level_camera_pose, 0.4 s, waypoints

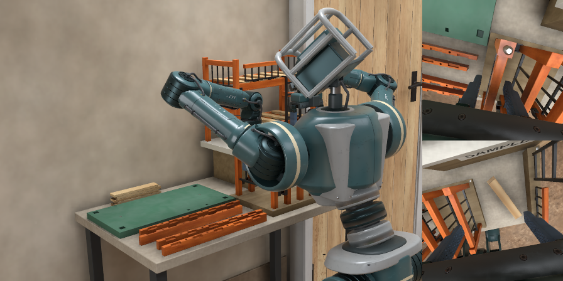R 313 404 1859, 0 100 -1, 79 0 61, 110. L 112 490 1708, 0 100 -1, 79 1 61, 40. Base. Camera 1406, -1 23 97, 100 4 0
R578601715500600499579500561110 L528623677500600499579501561040 B500500500

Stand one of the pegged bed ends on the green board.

L528623677501600500579499561000
